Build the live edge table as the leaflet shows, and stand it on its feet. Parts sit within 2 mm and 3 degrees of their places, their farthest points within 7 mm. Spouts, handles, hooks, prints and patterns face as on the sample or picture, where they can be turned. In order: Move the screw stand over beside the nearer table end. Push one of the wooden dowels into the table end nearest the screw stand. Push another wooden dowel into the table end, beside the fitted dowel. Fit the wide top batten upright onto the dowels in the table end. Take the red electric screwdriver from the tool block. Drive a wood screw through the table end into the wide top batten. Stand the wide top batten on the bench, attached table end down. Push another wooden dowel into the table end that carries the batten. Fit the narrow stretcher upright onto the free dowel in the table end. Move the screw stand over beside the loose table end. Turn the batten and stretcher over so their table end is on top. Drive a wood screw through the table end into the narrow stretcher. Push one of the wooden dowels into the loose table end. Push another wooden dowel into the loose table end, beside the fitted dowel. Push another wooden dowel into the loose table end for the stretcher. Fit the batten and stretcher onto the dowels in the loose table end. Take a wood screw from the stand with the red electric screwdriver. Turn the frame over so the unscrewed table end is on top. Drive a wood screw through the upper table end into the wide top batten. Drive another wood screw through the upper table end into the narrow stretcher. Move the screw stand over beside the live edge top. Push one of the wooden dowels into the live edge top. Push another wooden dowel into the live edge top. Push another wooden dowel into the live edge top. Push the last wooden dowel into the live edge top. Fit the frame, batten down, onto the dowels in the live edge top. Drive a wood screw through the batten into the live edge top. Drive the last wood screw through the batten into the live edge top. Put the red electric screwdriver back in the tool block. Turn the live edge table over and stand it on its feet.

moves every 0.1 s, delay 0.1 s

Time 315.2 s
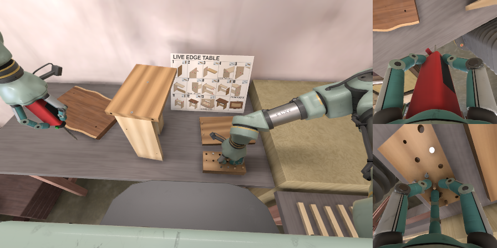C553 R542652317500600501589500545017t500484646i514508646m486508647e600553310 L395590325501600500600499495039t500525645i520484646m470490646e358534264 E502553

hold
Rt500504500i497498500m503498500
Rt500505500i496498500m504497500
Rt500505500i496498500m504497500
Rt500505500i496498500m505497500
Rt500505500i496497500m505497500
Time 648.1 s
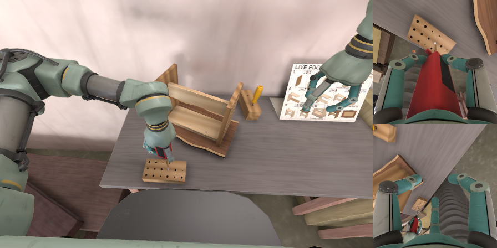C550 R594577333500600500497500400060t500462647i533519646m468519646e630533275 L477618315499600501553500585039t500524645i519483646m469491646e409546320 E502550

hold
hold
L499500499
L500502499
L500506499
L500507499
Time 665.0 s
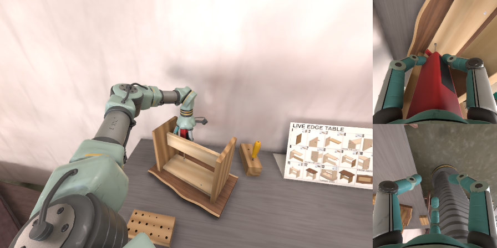C533 R639583236500600500429500429060t500462647i533519646m468519646e626540169 L496626404498600496544497410039t500524645i518482645m468491645e449549358 E545533

L497514499i464528468m548518469
L497515499
hold
L497515499
hold
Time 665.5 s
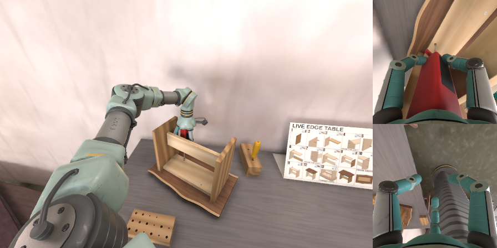C533 R639583237500600500429500429060t500462647i533519646m468519646e626540170 L497626405497600496544497410039t500524645i518482645m468491645e450550359 E545533

L497515499
hold
hold
hold
L496515499
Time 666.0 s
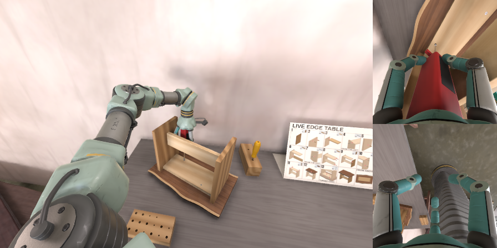C533 R639583236500600500429500429060t500462647i533519646m468519646e626540170 L497627405497600496544497410039t500524645i518482645m468491645e450550359 E545533

hold
hold
L497515499
hold
hold
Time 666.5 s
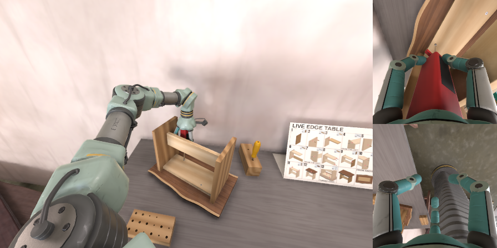C533 R639583236500600500429500429060t500462647i533519646m468519646e626540170 L496627405497600495544497410039t500524645i518482645m468491645e450550359 E545533

hold
L497514499
L497514498
L497514498
hold
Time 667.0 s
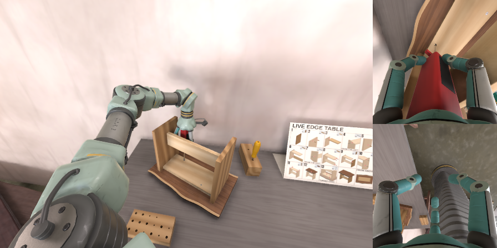C533 R639583236500600500429500429060t500462647i533519646m468519646e626540170 L497628405497600496544497410039t500524645i518482645m468491645e450551359 E545533

L496514499
L496514499
L497514499
L497514499
L497514499
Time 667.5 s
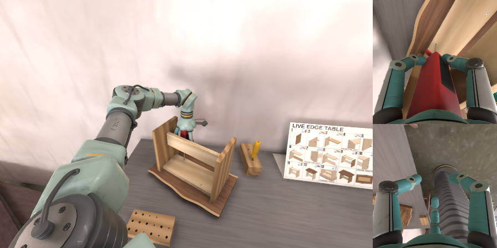C533 R639583236500600500429500429060t500462647i533519646m468519646e626540170 L496628405497600496544497410039t500524645i518482645m468491645e450551359 E545533

L497514499
L497514499
L497514498
L497514498
hold
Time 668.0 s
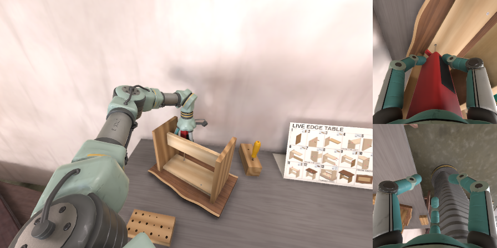C533 R639583236500600500429500429060t500462647i533519646m468519646e626540170 L496628405497600496545497410039t500524645i518482645m468491645e450551359 E545533

L497514499
L497514499
L497514499
hold
L497514498
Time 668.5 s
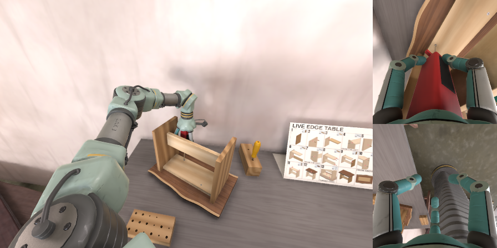C533 R639583236500600500429500429060t500462647i533519646m468519646e626540170 L496629405497600496545497411039t500524645i518482645m468491645e451551359 E545533

L497515498
hold
hold
hold
L497515499
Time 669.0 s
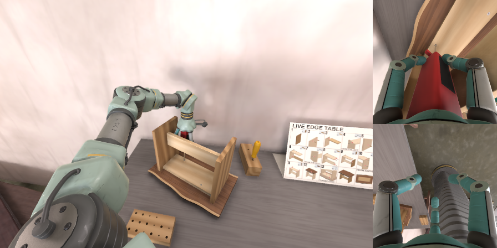C533 R639583236500600500429500429060t500462647i533519646m468519646e626540170 L497629405497600496545497411039t500524645i518482645m468492645e451551359 E545533

hold
hold
hold
hold
L496514498
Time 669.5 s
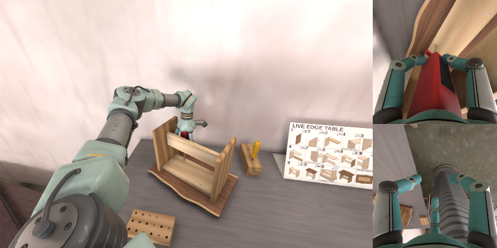C533 R639583236500600500429500429060t500462647i533519646m468519646e626540170 L497630405497600496545497411039t500524645i518482645m468492645e451552359 E545533

hold
hold
L497512498
L497509498
L497505498
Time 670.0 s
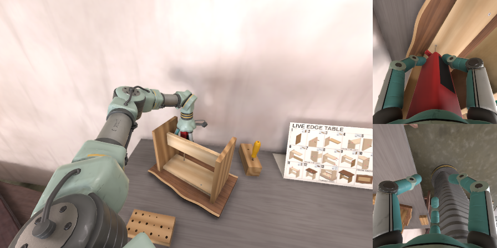C533 R639583236500600500429500429060t500462647i533519646m468519646e626540170 L496630404497600496545497411039t500524645i517482645m468492645e450552359 E545533

L496500498
L497495498
L497491498
L498488498
L499488497
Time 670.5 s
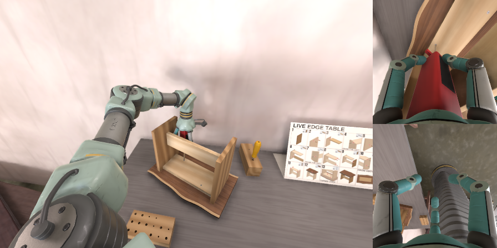C533 R639583236500600500429500429060t500462647i533519646m468519646e626540168 L496628403498600495543496410039t500524645i519483646m468491646e448550357 E545533

hold
hold
Li463527467m547519469
hold
hold
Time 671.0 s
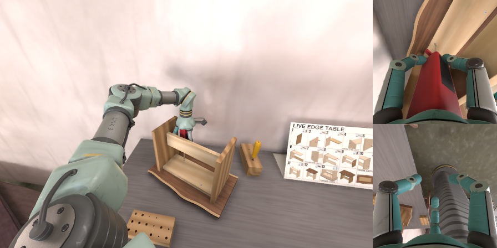C533 R639583236500600500429500429060t500462647i533519646m468519646e626540168 L496626403498600495543496410039t500524645i519483646m468491646e448550357 E545533

L499494499
L499489499
L500480499501500500500i462526467
L501471500
L503459503
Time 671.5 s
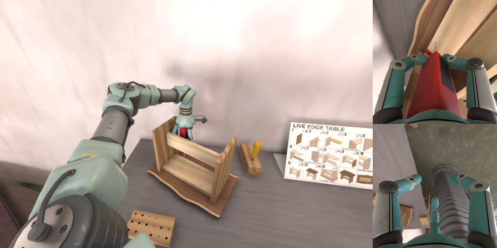C533 R639583236500600500429500429060t500462647i533519646m468519646e626540168 L496619404498600496543497410039t500524645i518483646m468491646e447547357 E545533

L504448506
L504438506
L502432504
L497430498i462526467m546520469
L491430492500500501500
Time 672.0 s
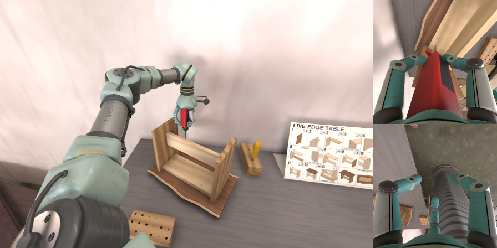C533 R639583236500600500429500429060t500462647i533519646m468519646e625540168 L497594406499600496543497410039t500524645i518482646m468492646e451534355 E545533

L484431485
L480433480
L479440478
L481449479500500500500
L485462483
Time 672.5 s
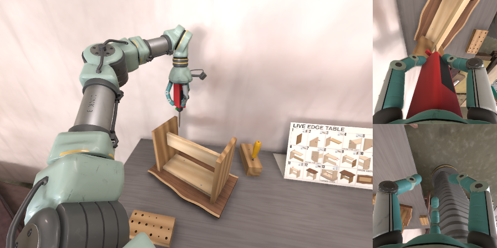C533 R639583236500600500429500429060t500462647i533519646m468519646e626540168 L489564398499600496543497410039t500524645i518482645m468492645e444519349 E545533

L490474488
L495486493
hold
L499498498
hold
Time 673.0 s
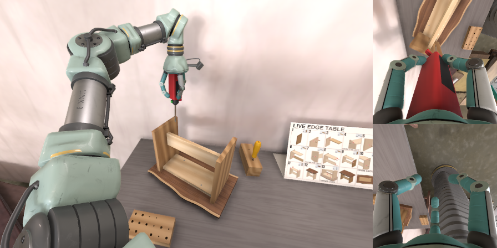C533 R639583236500600500429500429060t500462647i533519646m468519646e626540168 L487559396498600496543497410039t500524645i518482645m468492645e442516346 E545533

hold
hold
Li462525467m546520469
hold
hold
L500498498
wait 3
B502497496
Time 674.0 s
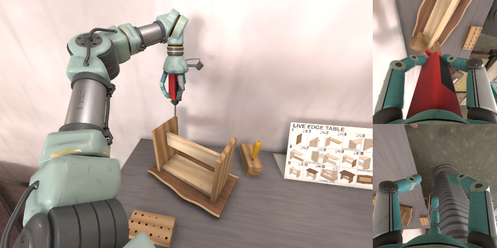C533 R639583236500600500429500429060t500462647i533519646m468519646e626540168 L487560396498600496543497410039t500524645i518482645m468492645e442516346 E545533

B509487484
L501497497 B517474467
B524462453
B528455445
B529454444
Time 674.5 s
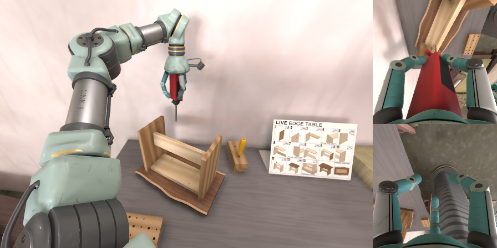C533 R641583235500600499429500429060t500462647i533519646m468519646e628540166 L489560395498600496543497410039t500524645i518482645m468492645e446515345 E545533

B526460450
B519471463
L482499500500499498500 B510485480
B506495491
Li462524467m546521469 B511496487
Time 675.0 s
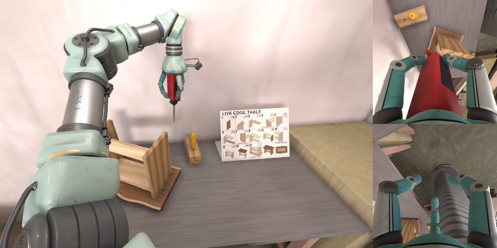C533 R636584236499600500429500429060t500462647i533519646m468519646e621540169 L484559396497600496543498410039t500524645i518482645m468492645e435516348 E545533

B522490474
L514499501 B533484461
B541479453
B544477449
B542478451
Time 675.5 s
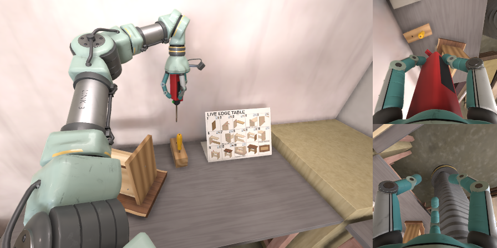C533 R641583235500600500429500429060t500462647i533519646m467519646e629540165 L489560395499600496543497410039t500524645i518482645m468492645e451516348 E545533

B535482458
B526487469
B514493483
hold
hold
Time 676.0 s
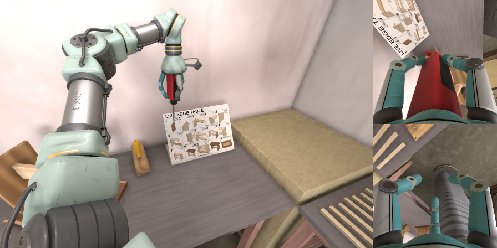C533 R637583235500600500430500429060t500462647i533519646m467519646e623540167 L485559395498600496543497410039t500524645i518482645m468492645e437516345 E545533

hold
hold
hold
hold
hold
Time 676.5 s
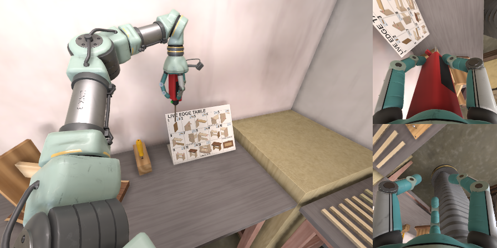C533 R639583236500600500429500429060t500462647i533519646m467519646e626540168 L487560396498600496543497410039t500524645i518482645m468492645e442516346 E545533

hold
hold
hold
hold
L498501500500496500500
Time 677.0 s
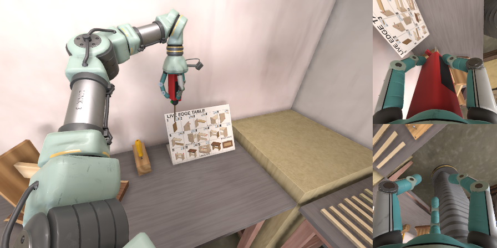C533 R639583236500600500429500429060t500462647i533519646m467519646e626540168 L487560396499600496543497410039t500524645i518482645m468492645e442516346 E545533

R501500499 L494504501500491500500e498510505
L487509503501483501500
L480514505501475501500
L474519507501468501500
L470523508501463501500
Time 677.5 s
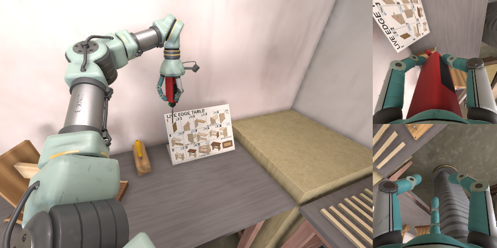C533 R639583236500600500429500429060t500462647i533519646m467519646e625540168 L480565398499600496568498427039t500524645i518482645m468492645e436522348 E545533

L469525509501461501500
L469525510502460501500
L470524510502459501500
L470524509501459502500
L470524509501459502500
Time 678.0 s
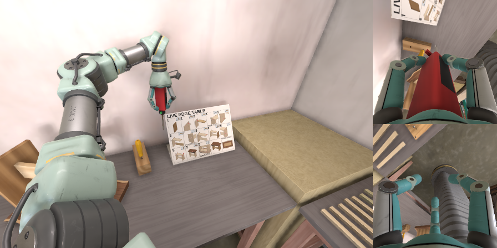C533 R639583236500600500429500429060t500462647i533519646m467519646e626540168 L468577403499600497597500476039t500524645i518482645m468492645e427532348 E545533

L469524509501460501500
L469524509502460501500
L469524508502459501500
L470524509502459501500
L470524509501459501500
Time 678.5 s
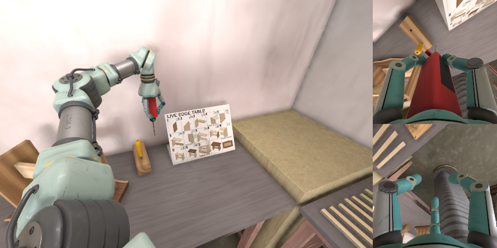C533 R639583236500600500429500429060t500462647i533519646m467519646e626540168 L453590408499600498592502540039t500524645i518482645m468492645e421541347 E545533

L470524509501460500500
L470524509501460500500
L470524509502460500500
L470524509502459501500
L470524508502459501500
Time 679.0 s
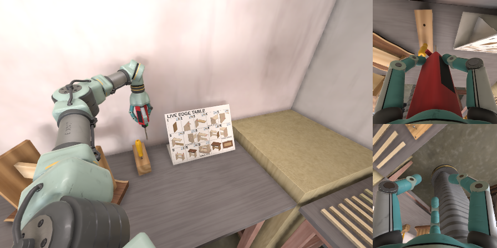C533 R639583236500600500429500429060t500462647i533519646m467519646e626540168 L438604414499600499542501591039t500524645i518482645m468492645e418548346 E545533

L471523508501460501500
L473521508501464500500
L477517507502469500500
L483512505502477500500
L488507502501484500500
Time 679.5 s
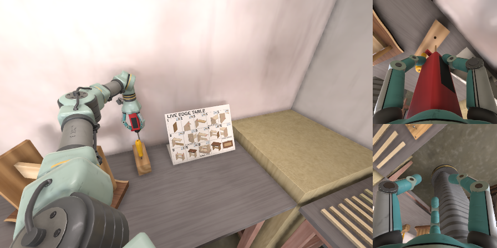C533 R639583236500600500429500429060t500462647i533519646m467519646e626540168 L426614418499600500489500599039t500524645i518482645m468492645e419552347 E545533

L494502499500491500500
hold
hold
hold
L500497498
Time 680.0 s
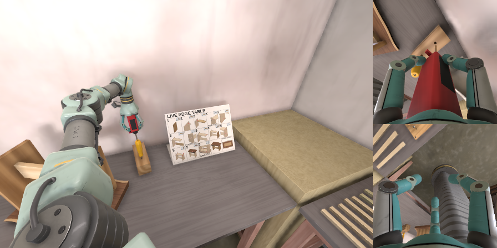C533 R639583236500600500429500429060t500462647i533519646m467519646e626540168 L425615419499600500481500598039t500524645i518482645m468492645e420553348 E545533

hold
L500499498
L501502497
L501505497500501501500
L501507497
L501509497500502501500
L502509497
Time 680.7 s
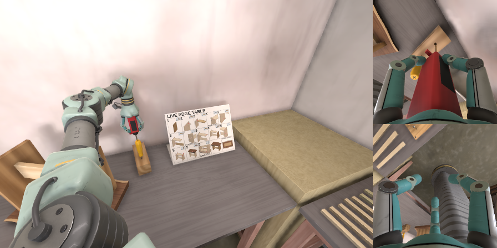C533 R639583236500600500429500429060t500462647i533519646m467519646e626540168 L425619419498600500483500598039t500524645i518482645m468492645e420554348 E545533

L502509496501502500500
L501510496
L501512496500501500500
L501514497
L502517498
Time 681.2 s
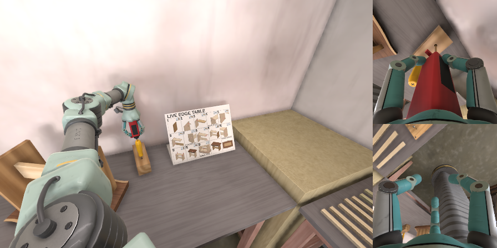C533 R639583236500600500429500429060t500462647i533519646m467519646e626540168 L426625418498600500485500599039t500524645i518482645m468492645e420556348 E545533

L500522498
L499529499i464529467m548517468
L499534501
L499520500
L499511498
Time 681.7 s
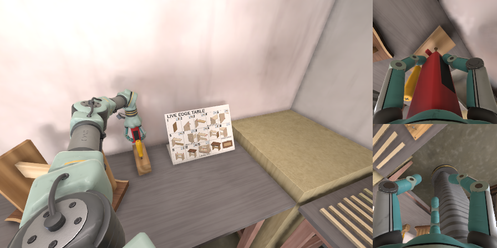C533 R639583236500600500429500429060t500462647i533519646m467519646e626540168 L426635418497600499485500599039t500524645i519483646m468491646e423561349 E545533

L499504496
L500501496
Lt500468481i463526467m547518468
hold
hold
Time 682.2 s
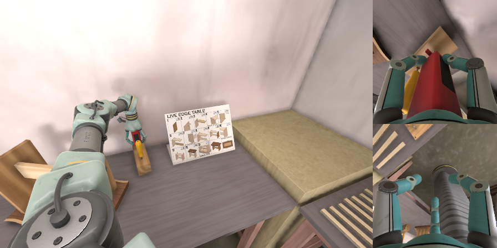C533 R639583236500600500429500429060t500462647i533519646m467519646e626540168 L426638418497600500485500599039t500524645i519483645m468492645e423562350 E545533

hold
L500497498
hold
hold
hold
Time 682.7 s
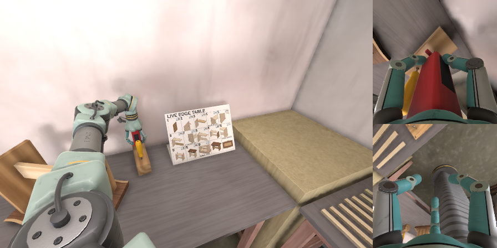C533 R639583236500600500429500429060t500462647i533519646m467519646e626540168 L426638418497600500485500599039t500524645i518483645m468492645e423562349 E545533

Lm547519468
hold
L501496498
L501496498
Li462525467
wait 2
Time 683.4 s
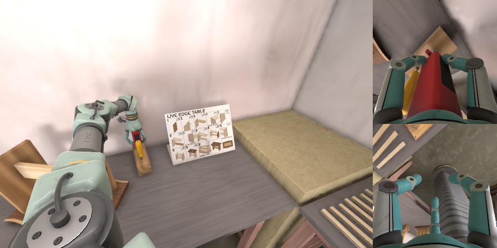C533 R639583236500600500429500429060t500462647i533519646m467519646e626540168 L426638418497600500485500599039t500524645i518483645m468492645e423562349 E545533

L501498498t500483492i478515487m527512488
Lt500501500i500501500m501500500
Lt500501500i501500500m499499500
Lt500502500i502499500m498499500
Lt500503500i502498500m498499500
Lt500508500i509496499m495494500
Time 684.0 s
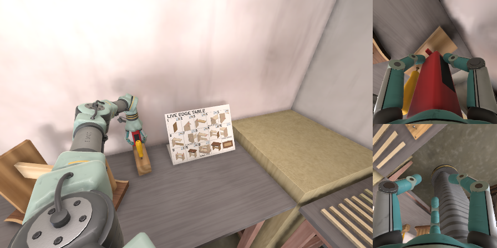C533 R639583236500600500429500429060t500462647i533519646m467519646e626540168 L426638418497600500485500599046t500528645i522481646m465490646e423562350 E545533

Lt500517501i519493499m488489500
L499498498i516496500m492487500
Lm496491501
Lm501495500
Li501501500
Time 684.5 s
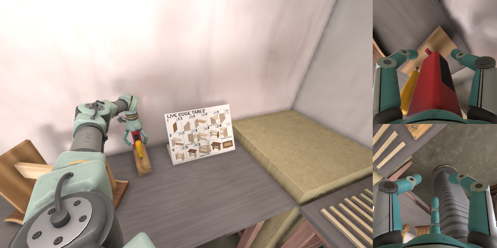C533 R639583236500600500429500429060t500462647i533519646m467519646e626540168 L426638418498600500485500599077t500545646i539476646m458477647e423562350 E545533

hold
Lm501500500
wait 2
R504499495 L500491498
R509499490 L500482498
R516499482 L500467498m501500500
R522499475 L501454497m502501500
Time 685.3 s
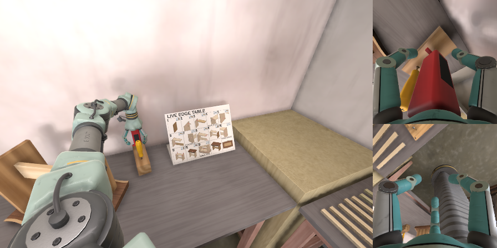C533 R642583233500600500429500429060t500462647i533519646m467519646e626540166 L426633418497600500485500599076t500545646i539477646m459477646e421559349 E545533

R530499467 L501440498
R535500462 L500431498
R534499463 L500427498
R529499469 L500427498
R521499477 L501433498
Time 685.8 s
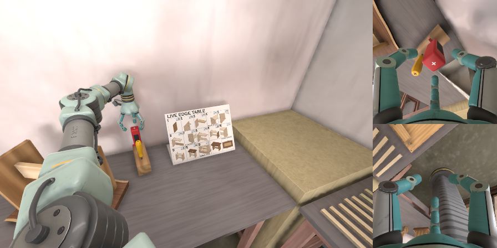C533 R655583220500600500429500429060t500462647i533519646m467519646e623541159 L426606418498600500485499599075t500545646i539477646m460477646e420549348 E545533

R514499484 L500442498
R507499491 L500457498
L499471498
L499485498
hold
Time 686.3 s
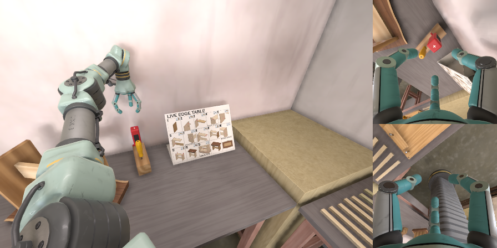C533 R660583215500600500429500429060t500462647i533519646m467519646e622541157 L426585418498600500485500599075t500545646i539477646m460477646e425540349 E545533

hold
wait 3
R500499498
hold
hold
R500499498 L499499498 B497502504
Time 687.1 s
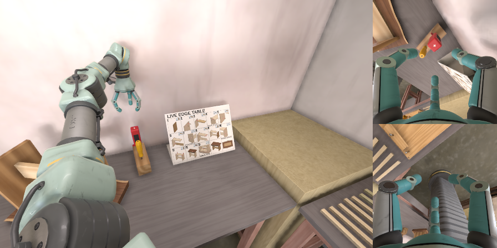C533 R660583215500600500429500429060t500462647i533519646m467519646e622541157 L426585418497600500485500599075t500545646i539477646m460477646e425540349 E545533

B488506516
B475513532
B463519547
B453524559
B447526566
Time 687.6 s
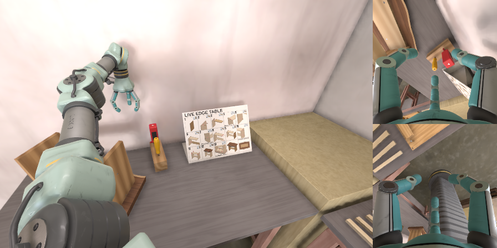C533 R659583214500600500429500429060t500462647i533519646m467519646e621541153 L424585418497600500484500599075t500545646i539477646m460477646e428540350 E545533

B446527568
B449525564
B456521556
B466516543
B479511528
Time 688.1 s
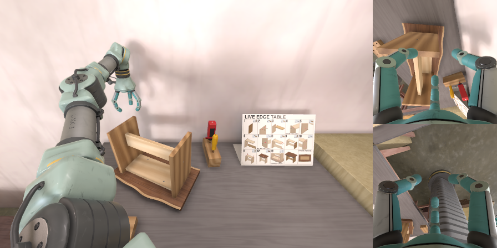C533 R662583214501600500429500429060t500462647i533519646m467519646e626541158 L428585418498600500485500599075t500545646i539477646m461477646e429539349 E545533

B491505513
B495508512
B491519524
R497498502 L497501501500500500500 B483533541
B476543554
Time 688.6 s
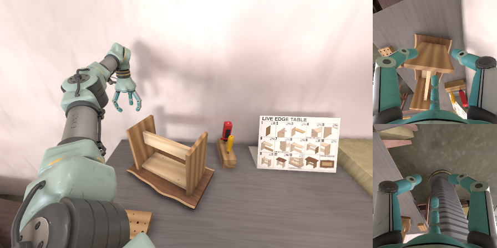C533 R659586215498600500429499429060t500462647i533519646m467519646e617541159 L424583419496600500485499599075t500545646i539477646m460477646e420539351 E545533

B472550563
B470552567
B470551565
B474545559
B480536547
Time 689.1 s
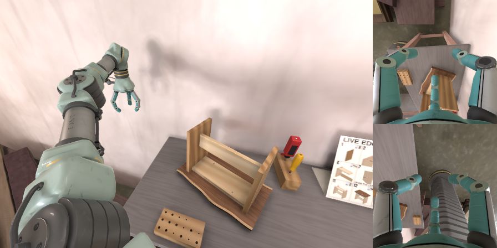C533 R662582213501600499429500429060t500462647i533519646m467519646e627541152 L427586418498600500485500599075t500545646i539477646m461477646e432540348 E545533

B486524533
B493511516
B499507509
B503514516
B505527530
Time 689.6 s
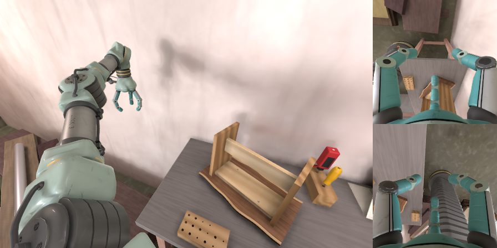C532 R661585215499600501429500429060t500462647i533519646m467519646e620541158 L426583419496600501485499599075t500545646i539477646m461477646e425540352 E545533

B505538543
B505548552
B506554558
B506556561
B505554559
